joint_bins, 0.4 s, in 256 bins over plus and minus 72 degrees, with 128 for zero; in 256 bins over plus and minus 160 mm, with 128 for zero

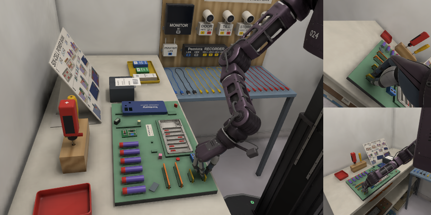R joints 40 6 -90 81 3 -74 88, 428 90 41, 0 -1 -100, 100 2 0, 1, tips 13 31 105, 20 45 107, 5 45 106, -8 34 56, -18 33 50. Torso joints 870. Base. Camera 687 559 603, -19 -81 -55, -98 18 7

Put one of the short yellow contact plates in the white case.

128 129 128 130 128 127 128 0 129 136 125 128 125 126 128 127 126 128 128 125 128 128 126 128 128 128 128
